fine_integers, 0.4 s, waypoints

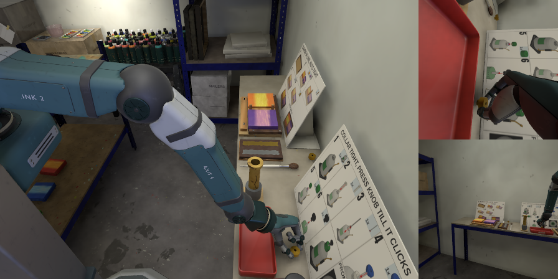R 12 -659 31, -48 -34 -81, 57 -82 0, 10, tips 15 28 124, 15 63 126, 7 44 64. Base. Camera -341 -461 735, 77 3 -64, -1 -100 -6
1204,-65861,3108,26901,8484,-8713,1036,1547,2821,12422,1509,6344,12564,692,4371,6394,0,0,0

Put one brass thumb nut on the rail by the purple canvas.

3689,-61607,7139,26643,8947,-8596,0,1547,3702,12191,1714,5429,12344,691,4474,6319,-8,0,-6
